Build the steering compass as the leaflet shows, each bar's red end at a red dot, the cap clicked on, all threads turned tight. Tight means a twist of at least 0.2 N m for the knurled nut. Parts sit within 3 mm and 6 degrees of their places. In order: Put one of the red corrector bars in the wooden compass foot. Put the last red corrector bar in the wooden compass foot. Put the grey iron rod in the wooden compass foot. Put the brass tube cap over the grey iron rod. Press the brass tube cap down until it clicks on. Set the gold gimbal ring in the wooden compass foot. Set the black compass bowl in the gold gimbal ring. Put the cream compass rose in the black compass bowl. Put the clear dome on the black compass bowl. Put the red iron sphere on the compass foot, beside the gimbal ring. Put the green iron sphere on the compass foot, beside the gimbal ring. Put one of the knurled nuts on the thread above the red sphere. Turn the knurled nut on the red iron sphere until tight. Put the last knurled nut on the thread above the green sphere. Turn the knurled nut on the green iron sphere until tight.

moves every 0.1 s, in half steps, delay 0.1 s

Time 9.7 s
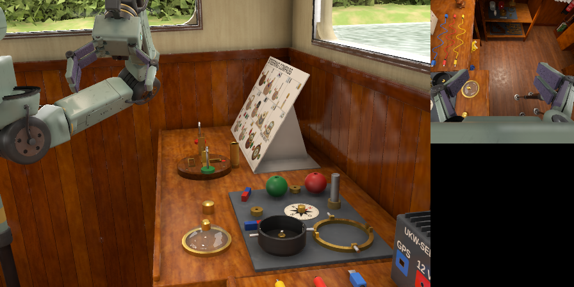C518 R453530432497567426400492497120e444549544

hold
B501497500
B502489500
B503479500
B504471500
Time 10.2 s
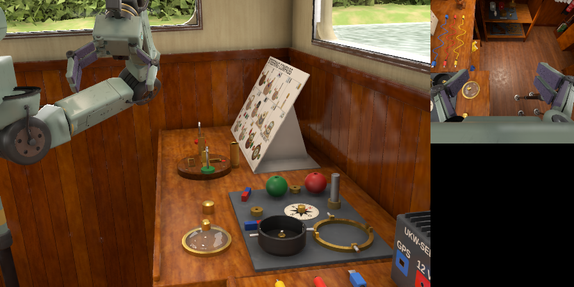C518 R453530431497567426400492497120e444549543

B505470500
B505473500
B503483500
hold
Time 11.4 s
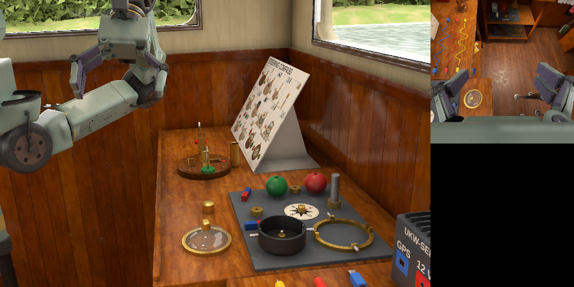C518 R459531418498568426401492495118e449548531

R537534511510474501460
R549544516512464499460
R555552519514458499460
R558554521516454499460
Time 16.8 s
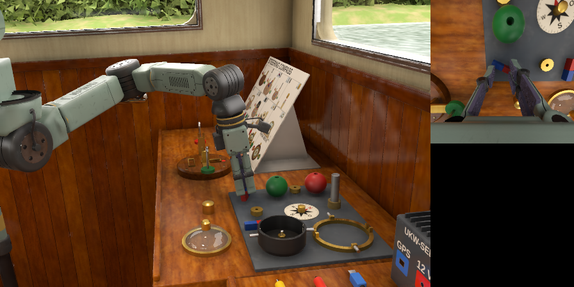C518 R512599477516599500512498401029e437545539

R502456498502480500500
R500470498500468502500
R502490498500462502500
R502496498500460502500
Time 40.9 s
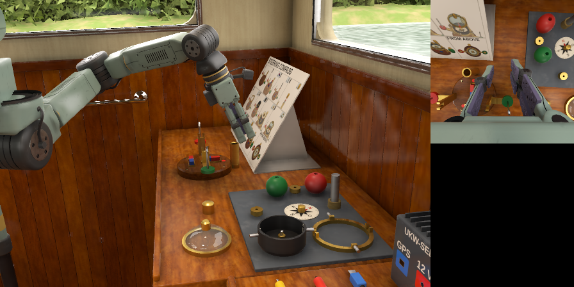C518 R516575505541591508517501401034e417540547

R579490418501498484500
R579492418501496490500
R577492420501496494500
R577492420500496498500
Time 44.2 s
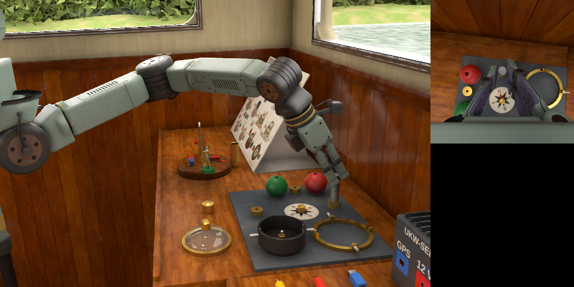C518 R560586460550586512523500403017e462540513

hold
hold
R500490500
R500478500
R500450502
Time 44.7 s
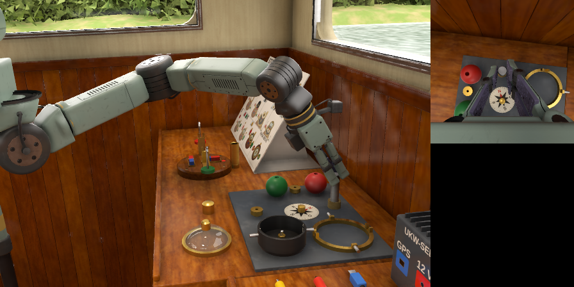C518 R560585460550586512523500403017e462540513

R496426506
R482412525
R466414547
R450442572e449480556
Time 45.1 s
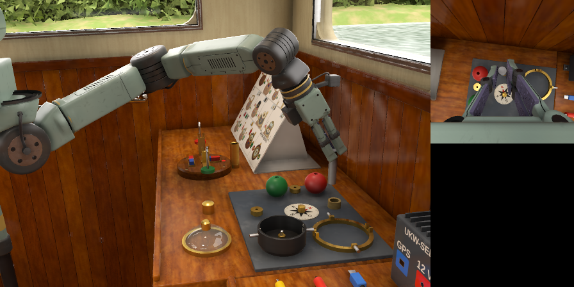C518 R558571463550586512523500403017e460534513

R438470587500498502500
R434492595
R432496597
R430498596
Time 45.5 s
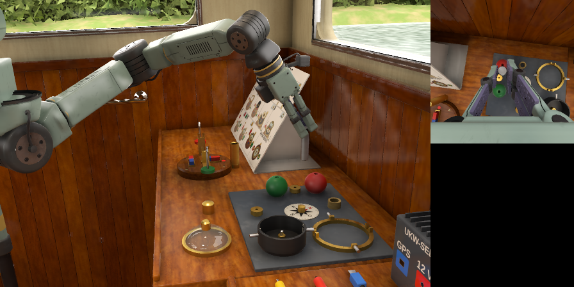C518 R545565481550586512524500403017e447531526

R429500598
R432500595
R430500596
R430500596
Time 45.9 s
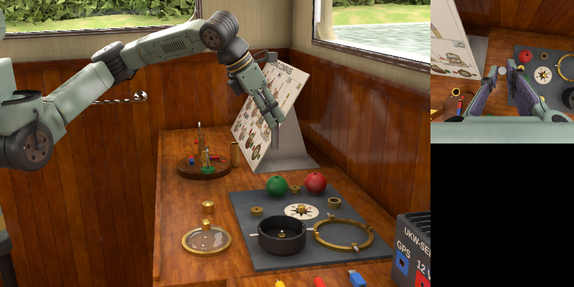C518 R530564500550586512524500403017e429533540

R429500598
R432500597
R434500593
R443506577e428534524
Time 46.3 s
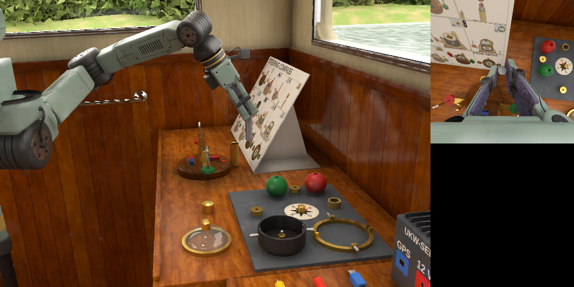C518 R517564517550586512524500403017e409538549

R455512560500498500500
R475518536
R491516513
R500510500
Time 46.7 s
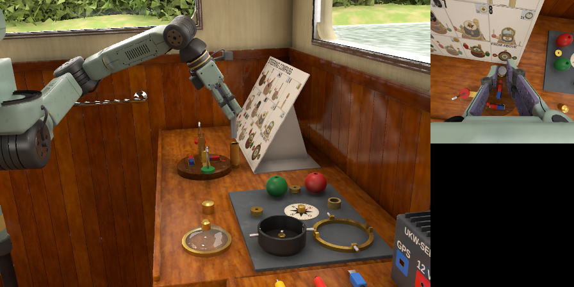C518 R508567530550586512525500403017e397544552

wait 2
R500500500
hold
R500502502
R502506502500500498500
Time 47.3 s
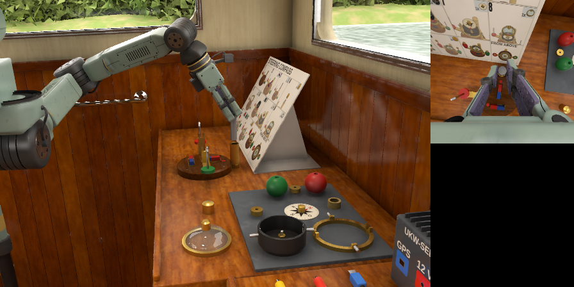C518 R508568530550586513525500403017e397544552

R502510502
R500510500
R500510500
R500512500
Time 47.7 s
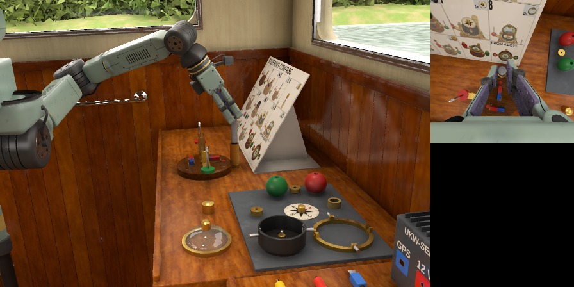C518 R508569530550585513525500403017e397545553

R500512500
R498510500
R500510500
R500510500
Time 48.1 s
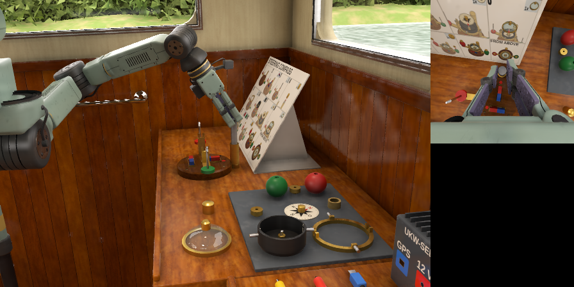C518 R508572530550585513525500403017e396547553

R500512500
R498512500
R498512500
R500510500
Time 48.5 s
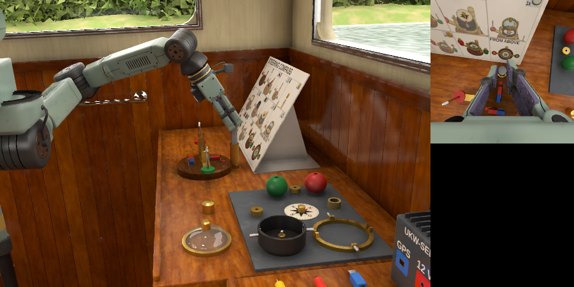C518 R508575530551585513525500403017e396548553

R500510500
R500510500
R500512500
R500512500
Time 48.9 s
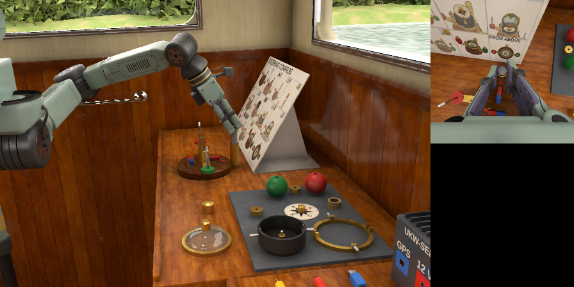C518 R508577530550585513525500403017e396549553

R500510500
R500510500
R500510500
R500512500
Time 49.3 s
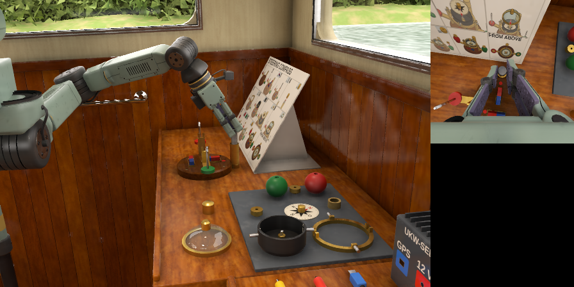C518 R508580530550585513525500403017e395550554

R498512500
R498512500
R500510500
R500510500
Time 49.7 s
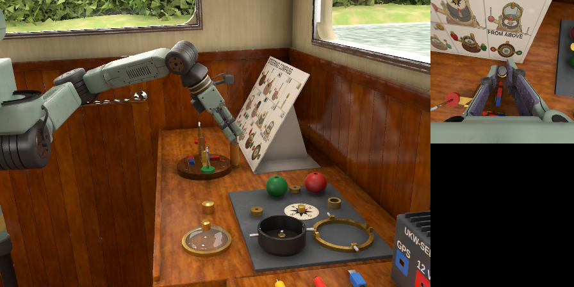C518 R508582530551585513525500403017e395551554

R500510500
R500512500
R500512500
R500510500
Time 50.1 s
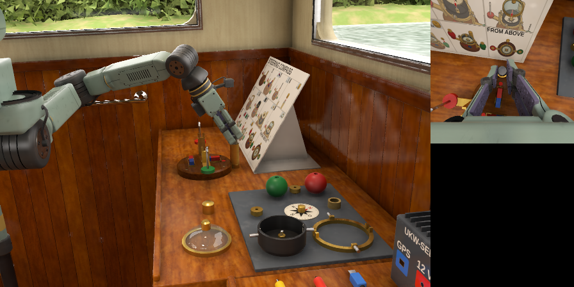C518 R508585530550585513525500403017e395553554

R500504500
hold
hold
R500502500500500500510
hold
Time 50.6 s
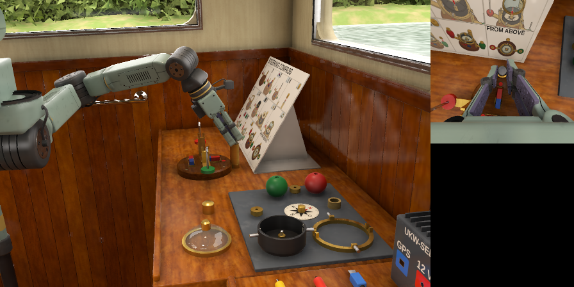C518 R508585530551585513525500403017e395553554

hold
hold
hold
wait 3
R500492500500500500515
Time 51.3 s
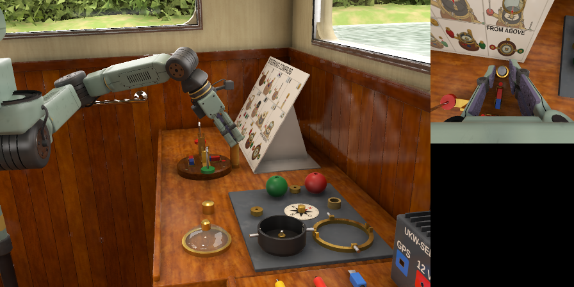C518 R508586530551585513525500403027e395553554

R500480498
R499454494
R496438482
R486444451
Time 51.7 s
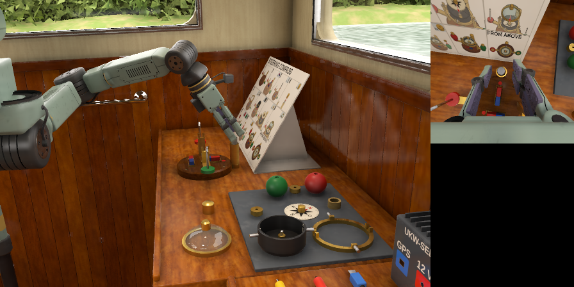C518 R508579529551585513525500403042e395551554

R477464418
R472488399502500500500
R469500391
R469508389
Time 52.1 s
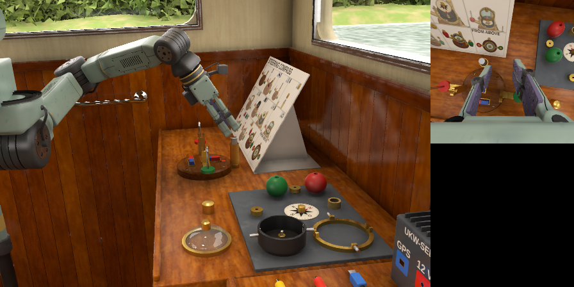C518 R503573512551585513525500403042e398544552

R469508393498500504500
R469508391497500506500
R467508387497500508500
R467508389497502510500e573468468
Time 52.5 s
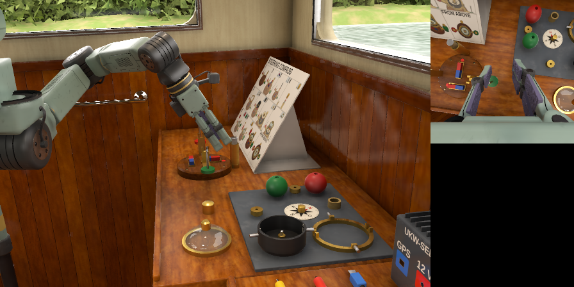C518 R497575490549586513525500403042e406536549

R469512393497502510500e589496469
R472528401497500510500e593508468
R477548416497500508500
R485564445497500506500
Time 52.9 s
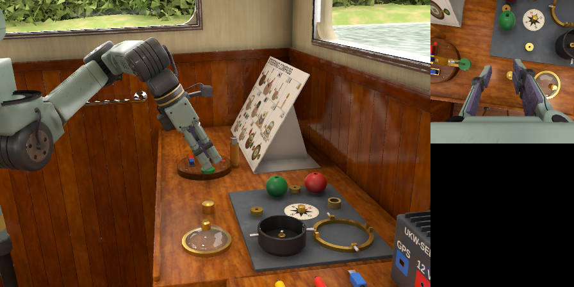C518 R492577470544589512525501403042e423533543

R490568473
R497552494
R500530500
hold
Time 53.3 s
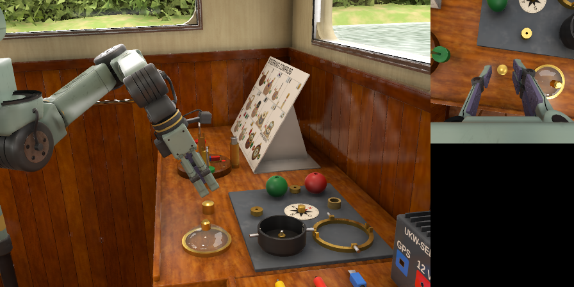C518 R490590463542590511525500403042e430535540

R500504500
hold
hold
R500506500
R500514500
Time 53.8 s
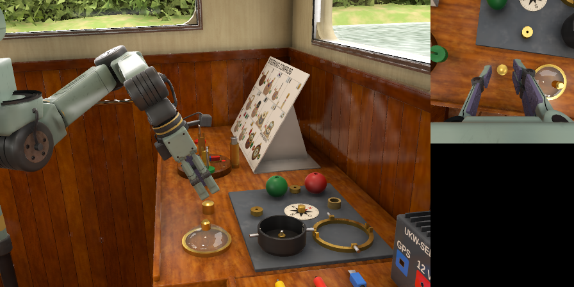C518 R490591463542590511525500403042e430536540

R500526500
R500536500
R502538500
R500532500
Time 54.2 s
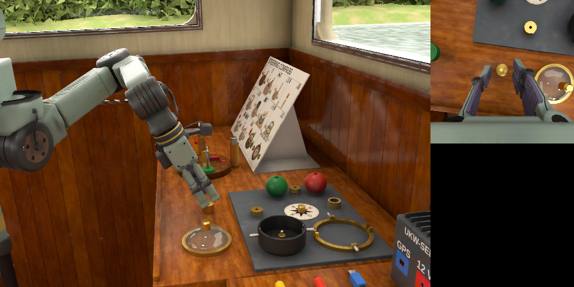C518 R490597463542590511525500403042e431538540

R500522500
R500512500
R500506500
hold
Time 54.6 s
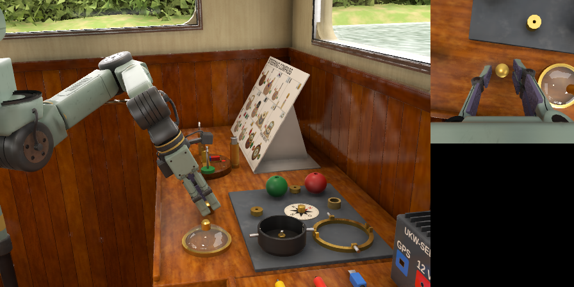C518 R490601463542590511525500403042e432540541

hold
hold
R500500502500500500474
hold
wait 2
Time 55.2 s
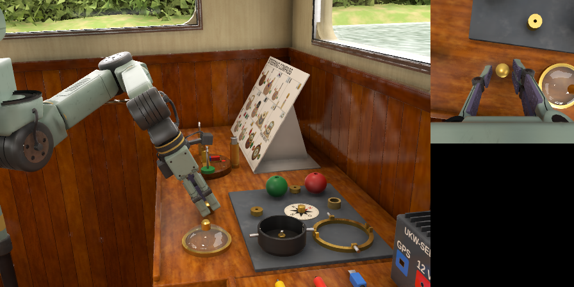C518 R490602463542590511525500403038e432540541

hold
hold
hold
hold
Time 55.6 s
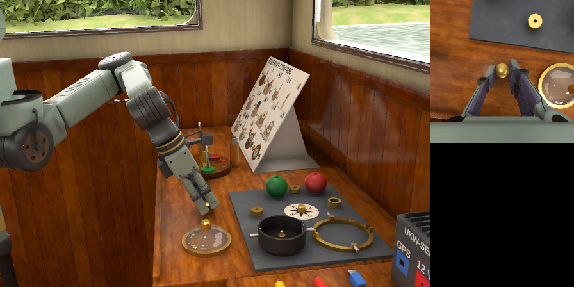C518 R490602463542590511525500403026e432540541

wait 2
R500492500
R500478500
R500454502
R503432506
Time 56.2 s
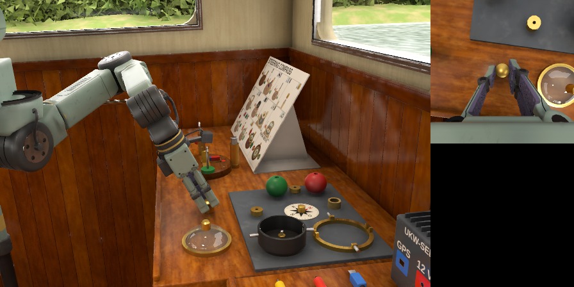C518 R490601463542590511525500403025e432539541

R510418529
R516416554
R523438580
R528458597e437526535
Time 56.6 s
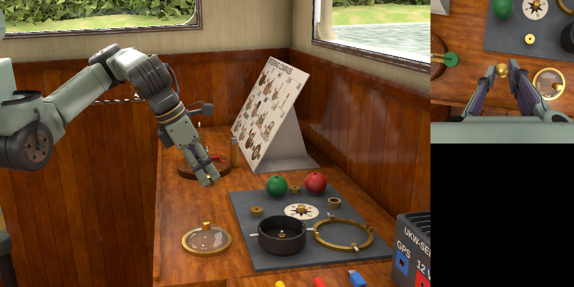C518 R491584469542590511525500403025e425535543

R531472609
R531478607
R531478607
R531478607
